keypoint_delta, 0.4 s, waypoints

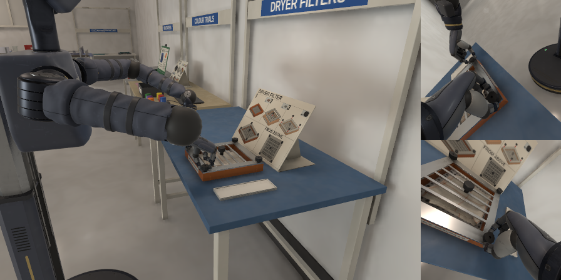R -17 469 953, 0 100 1, 97 0 24, 13, tips 16 27 124, 15 65 125, 7 45 63, -10 43 56, -22 42 51. L -96 469 1170, 1 100 0, -16 0 99, 12, tips 16 -28 124, 16 -66 125, 6 -45 63, -10 -43 56, -22 -42 51. Base. Camera 1388, 0 36 93, 100 0 0

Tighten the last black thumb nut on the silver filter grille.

R500500501514500516483500479t503515496i502485495m500500500r500500500l500500500 L500500500515500484481500516t502480493i503520493m500500500r500500500l500500500 B500500500
